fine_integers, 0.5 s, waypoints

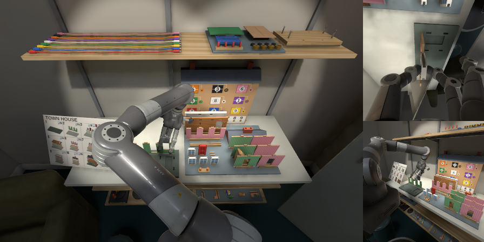R 622 33 184, 1 33 -94, -96 27 8, 6, tips 0 -16 175, 30 96 176, 0 13 178, -30 96 176. Base. Camera 18 132 889, 68 -21 -70, -30 -96 0
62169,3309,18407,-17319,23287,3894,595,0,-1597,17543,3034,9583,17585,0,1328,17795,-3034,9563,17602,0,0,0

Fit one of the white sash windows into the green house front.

62112,3085,17837,-17338,23313,3826,0,0,-229,16962,3034,9564,17593,0,-858,16807,-3034,9524,17619,32,0,1
